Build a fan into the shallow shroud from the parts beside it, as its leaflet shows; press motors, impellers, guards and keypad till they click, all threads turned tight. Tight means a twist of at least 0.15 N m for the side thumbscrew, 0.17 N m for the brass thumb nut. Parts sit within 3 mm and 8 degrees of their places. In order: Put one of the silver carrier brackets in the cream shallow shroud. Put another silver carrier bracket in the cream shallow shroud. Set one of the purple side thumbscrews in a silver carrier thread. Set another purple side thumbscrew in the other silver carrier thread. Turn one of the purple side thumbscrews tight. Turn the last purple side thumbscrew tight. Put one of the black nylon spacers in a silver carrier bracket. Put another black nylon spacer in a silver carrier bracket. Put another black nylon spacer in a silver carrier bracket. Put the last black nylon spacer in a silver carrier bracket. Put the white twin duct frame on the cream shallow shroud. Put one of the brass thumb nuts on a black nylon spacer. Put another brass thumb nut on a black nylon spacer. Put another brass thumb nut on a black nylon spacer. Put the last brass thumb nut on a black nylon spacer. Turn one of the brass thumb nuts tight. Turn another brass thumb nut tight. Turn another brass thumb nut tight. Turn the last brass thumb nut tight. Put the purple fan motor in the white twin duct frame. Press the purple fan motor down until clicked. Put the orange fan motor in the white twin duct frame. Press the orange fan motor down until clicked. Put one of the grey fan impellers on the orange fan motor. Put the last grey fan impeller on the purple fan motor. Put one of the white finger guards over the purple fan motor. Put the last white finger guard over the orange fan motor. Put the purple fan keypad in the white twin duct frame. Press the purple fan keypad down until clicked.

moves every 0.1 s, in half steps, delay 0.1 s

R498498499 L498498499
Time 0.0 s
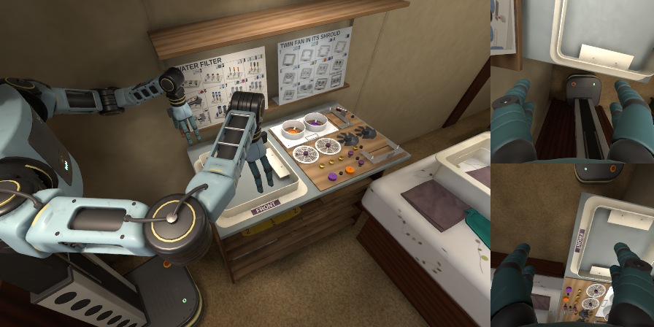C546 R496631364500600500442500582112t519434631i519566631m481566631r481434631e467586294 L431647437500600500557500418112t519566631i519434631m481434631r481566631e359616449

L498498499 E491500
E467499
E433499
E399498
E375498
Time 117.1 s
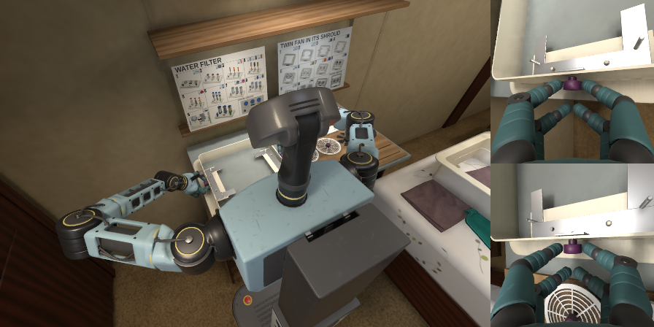C546 R537700450479588458463533587027t519479631i519522631m481510627r481491627e599636417 L439701409536581547538533414027t519521630i519478631m481491627r481509627e396626317

R504496489624500553500m500508503r500492503 L504496501377500443500m500490503r500509503
R503498490609498548500m500509503r500491503 L502498501392500450500t500501500m500490503r500509503
R502500492586496539500t500504500i500495500m500502503r500498503 L498502499414500461500t500496501i500505500m500498503r500501503
R502502494557496526500 L499504498444500477500r500499502
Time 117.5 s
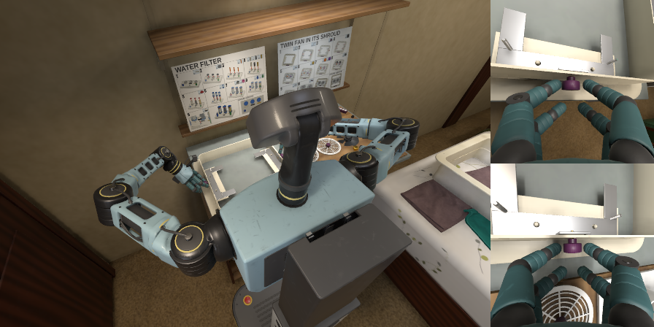C546 R537700451453586520465461585029t519478631i519523631m481517629r481483629e624632398 L440701409562578490537460416028t519522631i519477631m481482629r481517629e406631342

R501502496531498516500t500504500i500495500 L497506495468500488500t500496500i500505500
R501500496t500501500i500499500m500501500r500499500 L499504496t500499499i500503499m500501499r500499499
R499498496498500499500t500505498i500491497m500493497r500507497 L500502494501500503500t500494497i500510496m500508496r500491496
R499496496481500492500t500510496i500483493m500485494r500515494 L502500494518500510500t500489496i500518493m500516493r500484493e470474474
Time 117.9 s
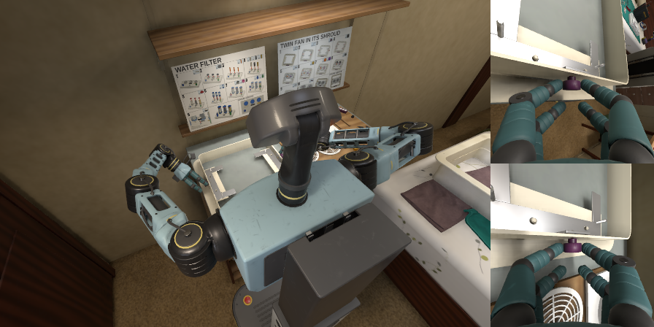C546 R537700451443572540470437571023t519481631i519520631m481517631r481483631e628631391 L440701408570565472530437429022t519519631i519480631m481483631r481516631e415638353

R497494497463500484500t500513495i500478491m500481492r500519492 L502496494537500516500t500488495i500520491m500517492r500483492
R497492497441500475500m500487494r500513494 L504494495557500524500t500487496i500521492m500513495r500487495
R494490498422500468500t500514495m500491496r500509496e437508581 L506492495578500532500
R496490501407500463500 L508492494595500540500
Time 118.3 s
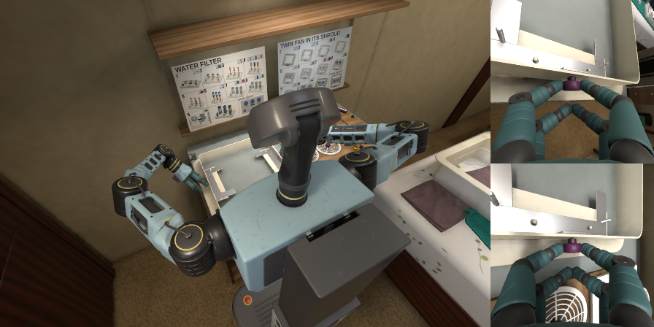C546 R537700451449582526466453581019t519482630i519518630m481506627r481494627e626632395 L440701408564575484535452419019t519517630i519481630m481494626r481506626e408633345

R495492503397498460500i500479492 L508492494604500543500
R497496503398498458500 L506494495602500542500e457472382
R498500506404500460500 L503496497597500538500
R499502504418500466500 L501498498582502532500t499490496i500521492m500507496r500493496e480508421
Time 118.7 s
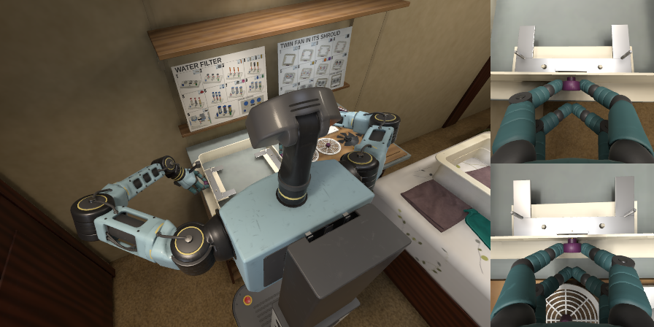C546 R537700450470592475461511591019t519483630i519518631m481506627r481494627e608634412 L440701409543585530540512409019t519516630i519481631m481494627r481505627e397625324

R499504502437500472500t500510497i500484494m500493497r500507497 L499500498566504522500t500492497i500515494m500505497r500495497
R500502500460500481500t500503499i500495498m500498499r500502499 L499500496541502515500t500497499i500505498m500502499r500498499
R502502499478500489500t500499500i500501500m500501500r500499500 L501500496525502508500t500501500i500498500m500499500r500501500
R501502498495502496500t500497500i500503500m500503500r500497500 L501498498508500502500t500502500i500496500m500497500r500503500
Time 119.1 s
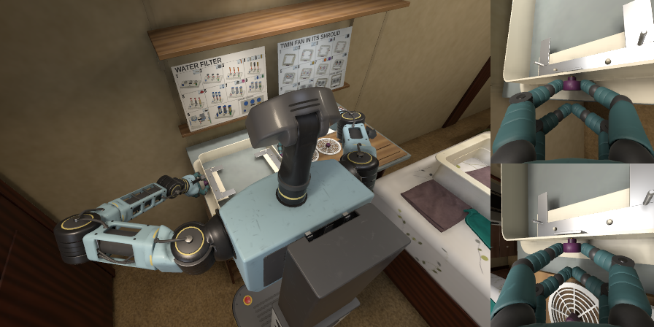C546 R537700450484578440466553578020t519482631i519518631m481506627r481494627e587639421 L439701410530572562534553422020t519517630i519481631m481493627r481506627e395627312

R501500496508500500500t500496500i500504500m500504500r500496500 L500496500494500498500t500504500i500495500m500495500r500505500
R499496496529500509500 L502494501472500489500t500506500i500495500m500490502r500511502
R500492494550500520500t500499500m500508501r500493501 L507492498450500480500i500499500m500489503r500512503e507488546
R501490490580500533500m500510503r500491503 L509494497420500467500t500501500m500490503r500511503
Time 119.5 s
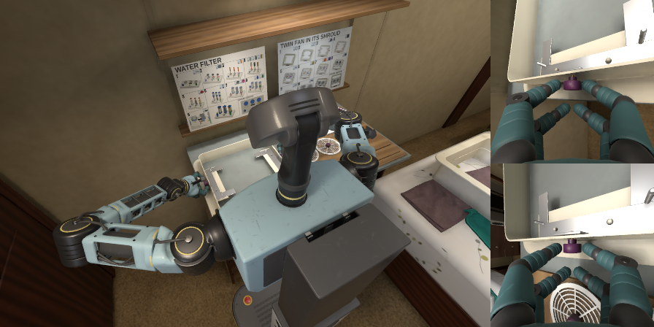C546 R537700450485579441467552579028t519478631i519522631m481510627r481490627e588638421 L439701410531573562534552422030t519522631i519476631m481488628r481511628e395627313

R502490488604500543500t500499500m500510503r500490503 L510494495396500456500
R502494486621500550500m500507502 L507496498380500448500m500496501r500504501
R502496488624500553500m500505501r500495501 L506496502379500446500
R503498490609498548500m500503501r500497501 L501498502393500452500
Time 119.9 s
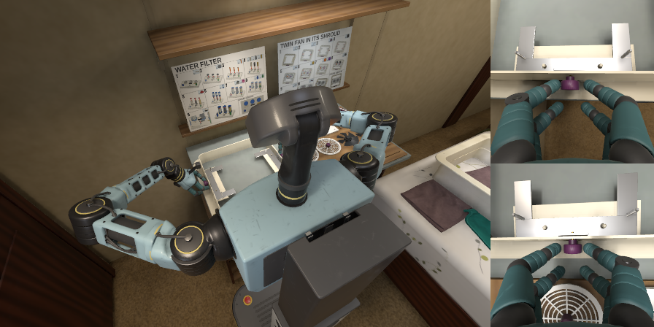C546 R537700450466593489461497592029t519477631i519523631m481520630r481481630e613634408 L440701409548586518540497409031t519523631i519476631m481479630r481521630e399627328

R502500494586498539500t500504500i500496500m500497501r500503501 L499502502416500461500t500496500i500505500m500504500r500496500
R502502494556498528500 L498504499443500474500
R501502496533498516500t500504500i500496500m500496500r500504500 L499504497467500486500t500496500i500502500
R501500496512498508500t500499500i500496500m500496500r500503500 L499502496487500496500t500496501i500498500m500504501r500496501
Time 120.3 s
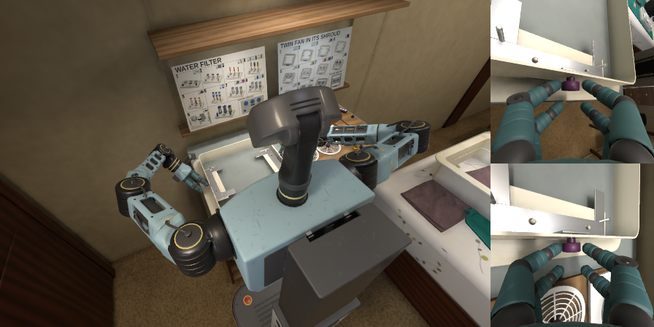C546 R537700451445576536468442575025t519480631i519521631m481520631r481481631e627631393 L440701409569569476532442425025t519520631i519479631m481480631r481520631e413637350

R499498496498498499500t500503499i500495498m500495498r500505498 L500500494501500503500t500498499i500506498m500504499r500496499
R497496495481500492500t500509497i500487495m500487495r500513495 L500500494520500510500t500493497i500515495m500512496r500488496
R497494495463500484500t500514495i500480492m500482492r500519492 L501498496536500518500t500489495i500522492m500518492r500482492e446456446
R497490497443500476500i500480492r500516493 L503494497559500526500t500488496i500521492
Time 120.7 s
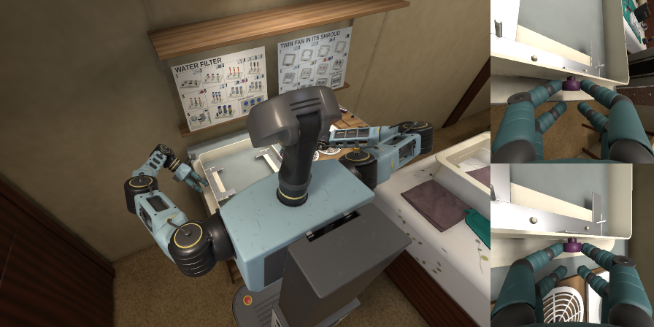C546 R537700451444574537469439573021t519482630i519519631m481513629r481487629e628631392 L440701408569567474531439427020t519517630i519481631m481486630r481514630e414638351

R494490498422500468500t500513496i500479492m500490496 L506492495578500532500t500487496i500521492m500511495r500489495
R496490501407500463500r500509496e411514600 L506490494593500539500
R495492503397500460500e382514610 L504490493602500542500m500508496
R496496505397500460500i500479491e360516608 L498492493604500543500i500522491
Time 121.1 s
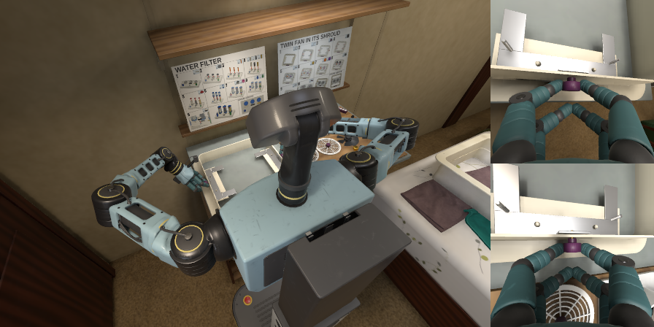C546 R537700451458591504462479590019t519483630i519518631m481506627r481494627e620633403 L440701409555584504539478411019t519516630i519481631m481494627r481506627e402629335

R498500506404500460500 L490494493599502539500
R499502504418500466500 L489498496584502532500t500489496m500507497r500493497
R499502502437500472500 L492498498566502524500t500489496i500520492
R502502501460500481500 L501500498543502515500t499490496i500518493m500505498r500495498
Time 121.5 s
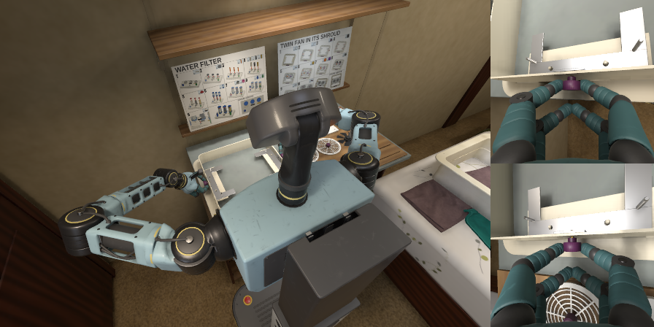C546 R537700451479585452464539585019t519483631i519518631m481506627r481494627e596637418 L439701409534579551537539415019t519517631i519482631m481494627r481506627e395626316

R504502499478500489500t499512495i500480492m500492496r500508496 L507502496525502508500t499490496i500516494m500504498r500496498
R504502499492500493500 L509502497t500491497m500503499r500497499
R504500499497500497500 Lt500492497i500515494
R504500499 L503500497502500501500i500516494
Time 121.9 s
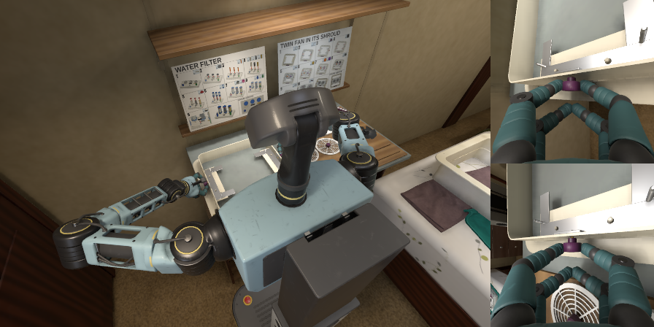C546 R537700450486576437468557576019t519483630i519518631m481506627r481494627e584639422 L439701410529570565533557424019t518516630i519481631m481494627r481506627e395629311

Ri500479491m500491496r500509496
hold
hold
R501498498506500502500t500506498i500489496m500495498r500505498 L499498497496500499500t500496498i500508497m500502499r500498499
R497498497511500504500t500499500i500501500m500500499r500500499 L496496499489500496500t500499500i500499500m500500499r500500499
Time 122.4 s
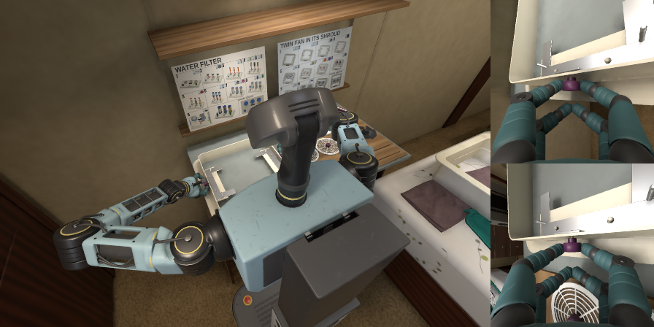C546 R537700450486576436468558575019t518483630i519518631m481506627r481494627e584639422 L439701410529569566533557425019t519516630i519481631m481493627r481506627e395629311

R495494494530500511500t500498500i500502500m500502500r500498500 L501490498472500489500t500502500i500498500m500498500r500502500
R496492493550500520500t500496500i500504500m500504500r500496500 L506488500450500480500t500504500i500496500m500496500r500504500e507484546
R499490489580500533500t500496500i500504500m500504500r500496500 L508490500420500467500t500505500i500495500m500490502r500510502e516496576
R500490485604500542500t500498500 L511494499396500456500t500505500i500498500m500489503r500512503e530510612
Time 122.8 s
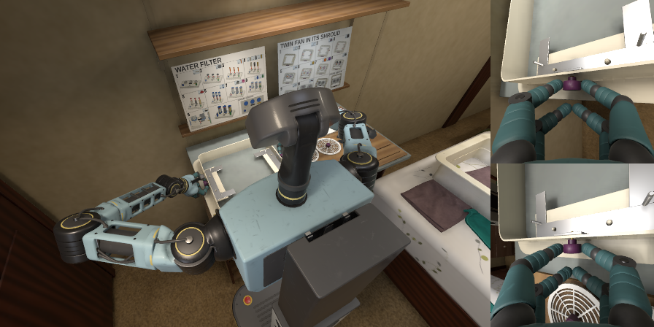C546 R536700450482583447465545582024t518480630i519521631m481508627r481492627e592637420 L439701410533576556536545418025t519520631i519479631m481492627r481508627e395626314

R502494486621500550500i500501500m500508502r500492502 L509496499380500446500m500490503r500511503e551520646
R502496486624500553500m500510503r500490503 L504496499379500446500t500501500m500493502
R503498490609498548500t500499501m500510503r500490503 L499498502393500452500t500499500m500495501r500504501
R502500494586498541500t500504501i500495500m500501502r500499502 L498500501416500461500t500496501i500505500m500503501r500496501
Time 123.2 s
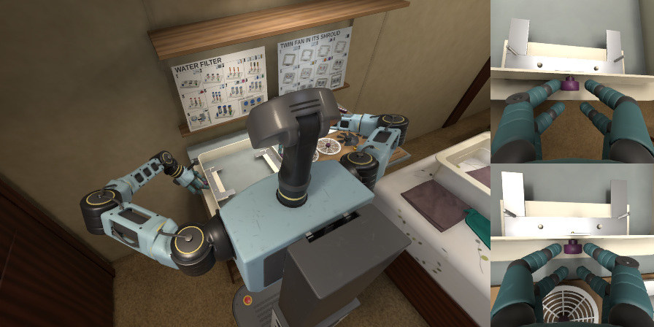C546 R537700450460591506462478590029t518478630i519523631m481515629r481485629e619633403 L440701408555583503539477411032t519524631i519477631m481480630r481520630e402629335

R502502494556496528500 L499504498443500474500t500496500r500496500
R501502496533496516500t500505500i500495500 L499506496467500486500t500495500i500506500r500495500
R501500496513498506500t500502500i500499500m500499500r500501500 L499504496487500496500t500499500i500502500m500501500r500499500
R499498496498500499500t500506498i500491497m500492497r500508497 L499502496501500504500t500496499i500507498m500506498r500494498
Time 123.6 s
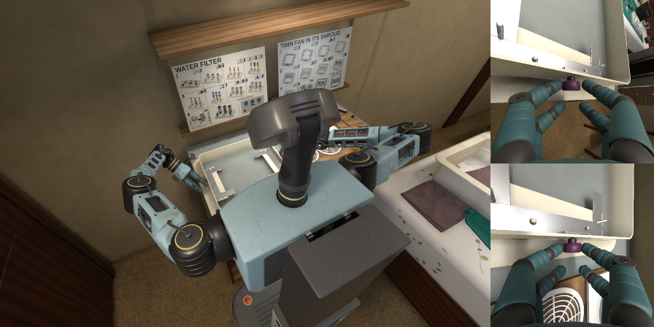C546 R536700451443573538469438572022t518481631i519520631m481517631r481483631e628632392 L440701408570566473530438428024t519520631i519480632m481482631r481518631e415638352

R497496495481500492500t500511495i500483493m500485493r500515493 L500500494517500512500t500492497i500514495m500513495r500488495
R497492495465500485500t500513494i500478491m500482492r500518492 L502496494536500518500t500487495i500522491m500519491r500481491
R497490497443500476500i500480491 L504494495559500526500i500521491r500485493
R496490499422500468500t500513495i500478491m500491496r500509496e438506579 L506492495578498532500t500488496i500523490m500511495r500489495e420442392
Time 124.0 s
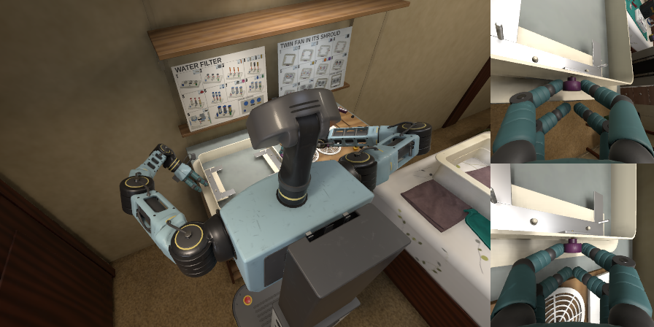C546 R537700451446577533467444576019t518483630i519518631m481506626r481494626e627632393 L440701408567571477533444424019t519517630i519481631m481493627r481507627e411636349

R496492501405500462500e407508603 L506492494595500540500r500490496e424446374
R497492503397500460500 L508490494604500543500e440456369
R496496505397500460500 L504494495604500543500
R498498506404500460500 L499494498599500539500
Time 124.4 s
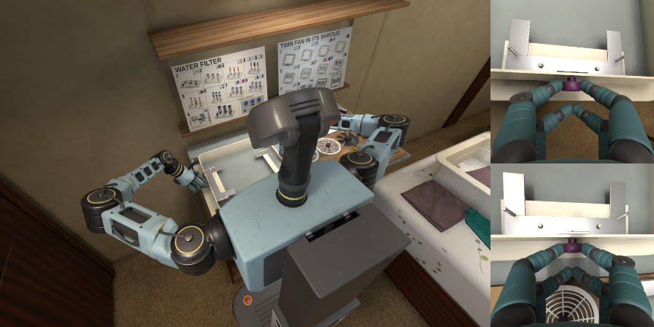C546 R537700450464593490461495592018t518483630i519518630m481506627r481494627e614633408 L440701409549586516540494409019t519516630i519481631m481494627r481506627e399627329

R499502504418500466500 L496496499585502530500
R501502502437500472500t500510496i500484494m500493497r500507497 L497498497566504523500t500491497i500517494m500507497r500493497
R502502501460500481500t500503499i500494498m500498499r500502499 L499500496544502514500t500497499i500506498m500503499r500498499
R502502499478500489500t500499500i500501500m500501500r500499500 L504500493525502508500t500501500i500498500m500499500r500501500
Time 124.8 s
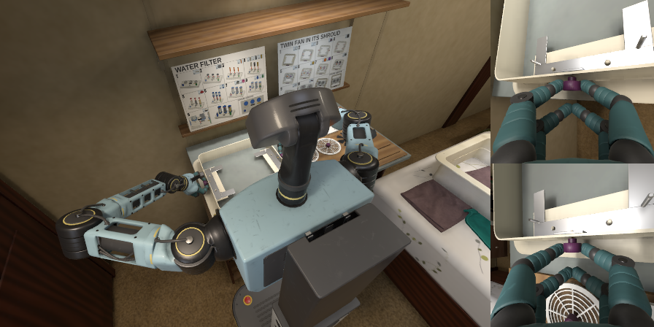C546 R537700450482581444465548581019t519483630i519518630m481506627r481494627e591638420 L439701410532575558535547419019t519517630i519482631m481494627r481506627e395626314

R501500498495500496500t500497500i500503500m500503500r500497500 L504498495508500502500t500503500i500496500m500497500r500503500
R501498496508500502500t500496500i500504500m500504500r500496500 L501494496494500498500t500504500i500495500m500495500r500505500
R499494496528500511500r500496500 L502492499474500490500r500504500
R498492493550500520500t500499500m500504501r500496501 L509490499452500479500i500499500m500491502r500509502e507484544
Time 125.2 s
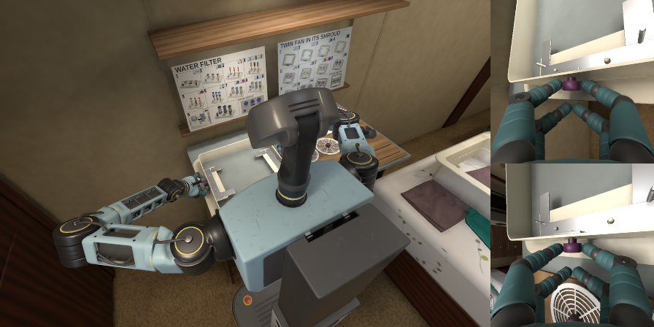C546 R537700450486577438467556576025t519480631i519521631m481509627r481491627e585639422 L439701410530571564533555423026t519520630i519478631m481491628r481509627e395627312

R499490491580500533500t500499500m500508502r500492502 L511494499420500467500m500490502r500510502e515494574
R500490487604500543500m500510503r500490503 L513496498395500455500t500501501m500491503r500509503e529512609
R502492486621500550500m500509503r500491503 L509496499380500446500m500493502r500507502
R504496487624500553500t500499500m500506502r500494502 L506494500379500444500
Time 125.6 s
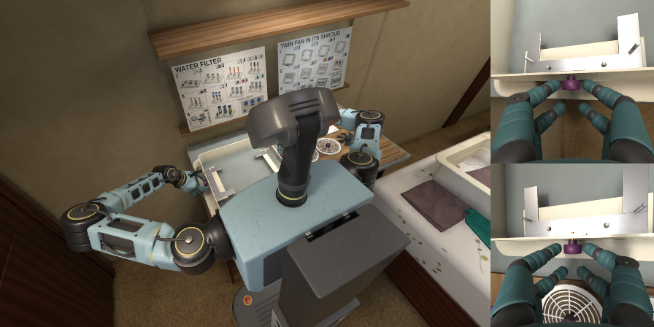C546 R536700450473592472462517591029t519478631i519523631m481516629r481484629e606634414 L439701409541585533540516410029t519522631i519477631m481482630r481518629e397626322

R504500489609498548500m500504501r500496501 L501498502394500451500
R502502492586498539500t500504501i500496501m500497501r500503501 L500502500414500461500t500494500m500504501r500496501
R502502494556496528500t500504500i500496500 L498504499443500476500m500505500
R501500496533498516500t500505500i500496500 L497506495466500487500m500505500
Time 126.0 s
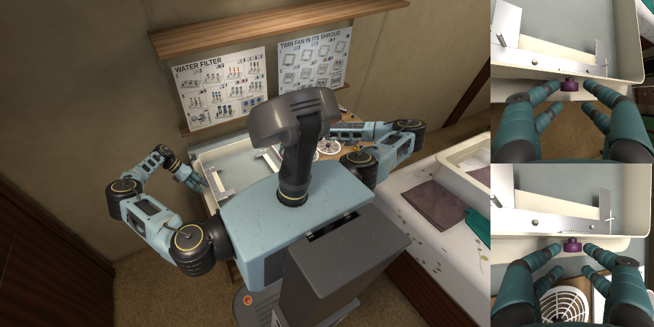C546 R537700451449580530466449579028t519478631i519522631m481521631r481479631e626631395 L440700408566573481534449421029t519521631i519476632m481479631r481521631e409634347

R499500496512498508500t500501500m500499500r500501500 L499504496489500496500t500497499i500506499m500504499r500496499
R499498496498500499500t500506498i500490497m500492497r500508497 L500502494501500503500t500493497i500514496m500511496r500489496
R497496495481500492500t500511496i500483494m500484494r500516494 L501498496520500510500t500488495i500521492m500518492r500482492
R497492495465500485500t500514494i500478491m500481491r500519491 L501496496536500518500t500486495i500523491m500519492r500482492e446456446
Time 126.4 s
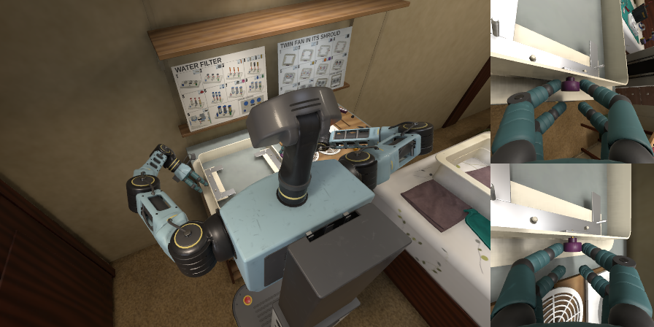C546 R537700451443572539470437572022t519482631i519520631m481517631r481483631e628631392 L440701408570566472530437428021t519516631i519479631m481485630r481515630e415638353

R497490497443500476500t500512495m500486493r500514493 L503492497559498526500t500487495m500512494
R497490497422500468500t500514495i500478491m500491496r500509496 L506490495578498532500m500509496r500491496
R496490501405500462500e408514601 L506490494595500540500t500490496i500520493m500506497r500494497
R495492503397500460500e382512610 L506490494602500542500t500491497i500518494m500504498r500495498
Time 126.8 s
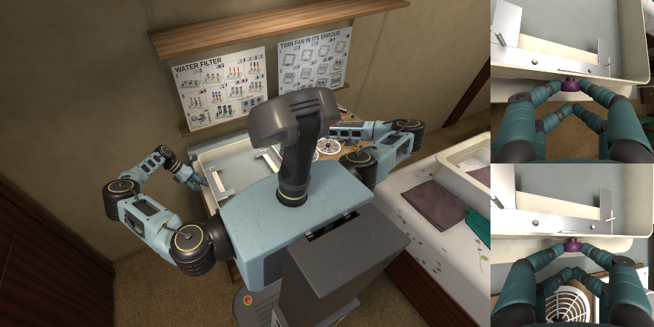C546 R537700451453587517464464586019t519483630i519518631m481506626r481494626e623632398 L440701408560580493538464415018t519514630i519480631m481495627r481506627e405630340

R496496505397500460500 L497492495605502541500t500492498i500517495m500503499r500497499
R498500506404498460500 L489496496600502537500t500493498i500516495m500502500r500498500e468490388
R499502504418498466500 L487496496584502532500t500493498i500514495m500501500r500499500e480504414
R501502502437500472500 L490496497566502524500t500495498i500510497m500498501r500502501e488518438
